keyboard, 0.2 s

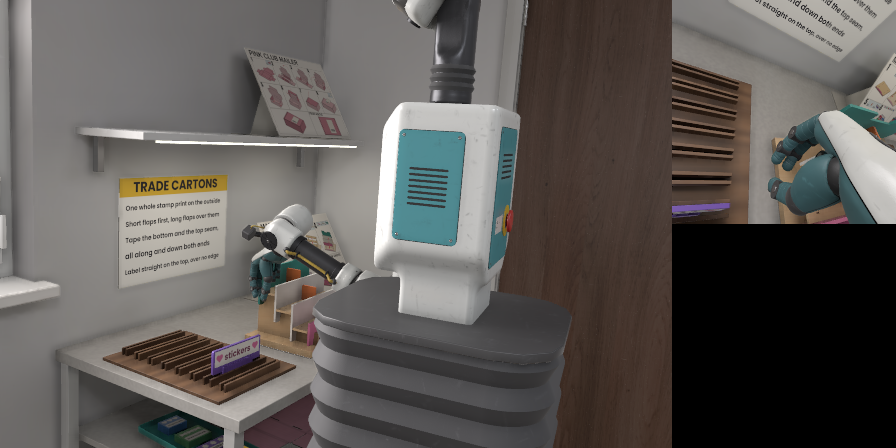R -160 402 1468, -5 100 -1, -52 -2 85, 14, tips 15 32 124, 24 61 125, 6 61 125, -9 40 66, -21 39 60. Base. Camera 575, 1 15 99, 100 -6 0

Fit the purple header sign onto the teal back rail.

> a11 f12 s32 q8 l1
